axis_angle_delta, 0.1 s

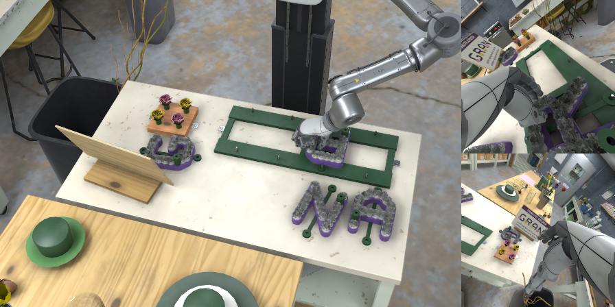R 384 -300 468, 0 0 -100, 100 0 0, 104, tips 9 -10 133, 25 112 135, 7 113 135, -11 113 131. L 537 244 50, -5 3 -100, -12 99 3, 37, tips 14 -24 134, 26 -77 135, 7 -78 135, -11 -46 61. Base. Camera 1744 552 1460, -58 -29 -76, -39 92 -5

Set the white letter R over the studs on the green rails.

right position: 0.0 0.0 0.0; rotation: 0.19 -0.98 -0.01 0.1
left position: 0.5 -1.0 2.2; rotation: -0.70 -0.25 0.67 0.3; gripper: 4.6; thumb: -0.1 0.5 0.0; index: 0.0 -0.4 0.0; middle: 0.0 -0.3 0.0; ring: 0.0 0.1 0.6
base: 0.0 0.0 0.0
